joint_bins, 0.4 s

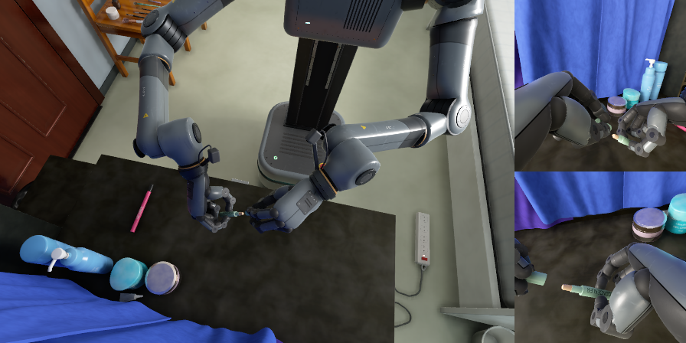R joints 32 57 -30 86 -105 52 -125, 628 -170 810, -1 69 -73, 91 -29 -29, 0, tips 17 33 107, 25 55 108, 6 45 63, -14 42 56. L joints 39 25 -42 101 35 -41 59, 625 -103 894, 4 -72 -69, -94 21 -28, 0, tips 17 -40 123, 24 -54 124, 6 -59 125, -14 -43 56. Torso joints 541. Camera 801 -58 1462, -42 -10 -90, -22 98 0

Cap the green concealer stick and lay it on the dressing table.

128 127 129 128 131 127 129 0 128 128 128 128 128 128 128 128 128 128 128 128 128 128 127 128 127 127 128 0 128 128 128 128 128 128 128 128 128 128 128 128 128
